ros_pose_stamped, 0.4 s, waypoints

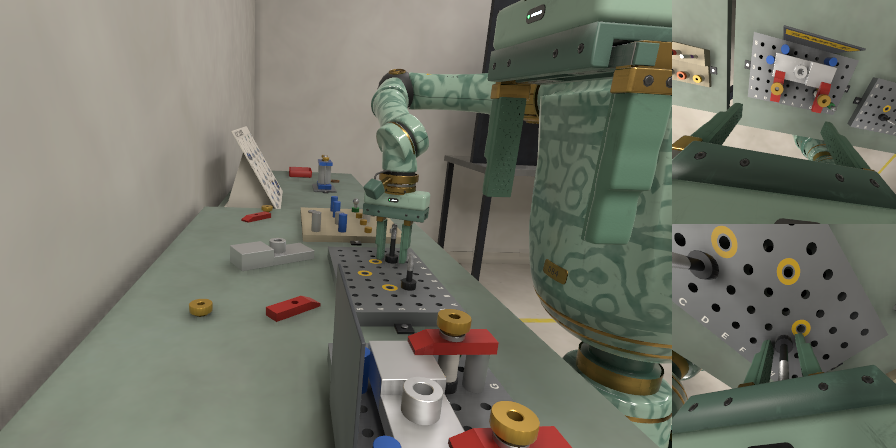R 391 -130 21, 0 0 -100, 88 -48 0, 32. L 420 343 224, -1 -1 -100, 0 -100 1, 110. Base. Camera 582 597 269, -11 -96 -25, -99 10 6
right_pose: {position: {x: 0.3907, y: -0.1296, z: 0.0214}, orientation: {x: -0.860, y: -0.510, z: 0.001, w: 0.002}}
right_gripper: {position: 0.0317}
left_pose: {position: {x: 0.4196, y: 0.3431, z: 0.2240}, orientation: {x: 1.000, y: -0.001, z: -0.003, w: 0.003}}
left_gripper: {position: 0.1100}
base: {forward: 0.0000, left: 0.0000, turn_left: 0.000}

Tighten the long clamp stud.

right_pose: {position: {x: 0.3910, y: -0.1302, z: 0.0215}, orientation: {x: -0.549, y: -0.836, z: 0.000, w: 0.001}}
left_pose: {position: {x: 0.4189, y: 0.3436, z: 0.2232}, orientation: {x: 1.000, y: -0.008, z: -0.003, w: 0.003}}
base: {forward: 0.0002, left: 0.0002, turn_left: 0.000}
